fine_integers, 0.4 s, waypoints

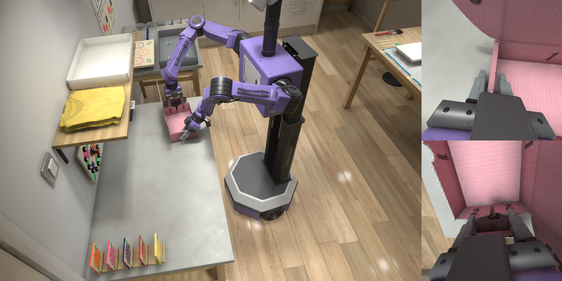R 484 -244 78, -2 0 -100, 100 2 -2, 66. L 507 -13 34, 71 7 -70, -6 -98 -16, 27. Base. Camera 616 1045 1150, -16 -65 -74, -95 30 -6
48403,-24366,7771,-21892,-22363,164,6599,50707,-1316,3390,-27774,1811,-11566,2743,0,0,0

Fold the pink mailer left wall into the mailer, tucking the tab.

48273,-24555,6745,-21834,-22331,263,6750,51126,-1424,1854,-27080,1844,-11498,2243,-2,0,1
